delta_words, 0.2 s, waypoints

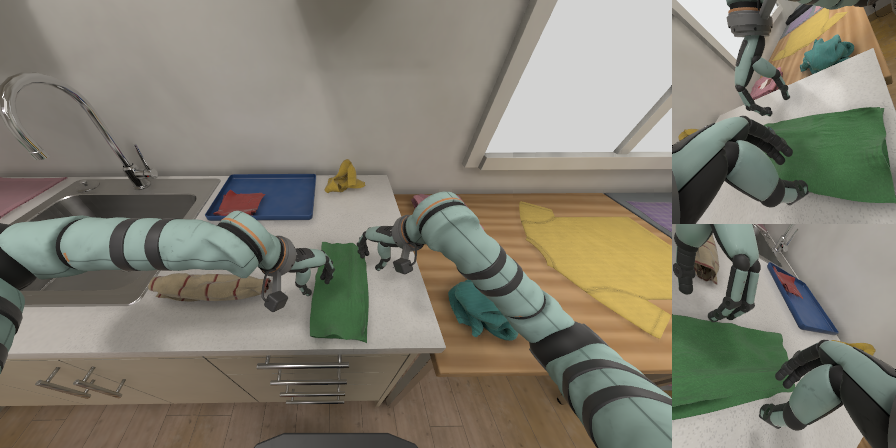R 79 402 314, -8 100 -3, -63 -3 78, 31, tips 13 18 105, 18 61 105, 3 61 105. L -38 400 249, 7 100 -5, -75 2 -66, 31, tips 13 -18 104, 18 -61 105, 3 -61 105. Base. Head 0 35. Camera 1364, 0 68 73, 100 0 0

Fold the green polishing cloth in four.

R left 3 down 2 near 6 tipnear 1 cw 5 open 1t500500500i500500500m500500500 L left 3 down 2 away 6 ccw 5 close 1t500499500i500501500m500501500 B500500500
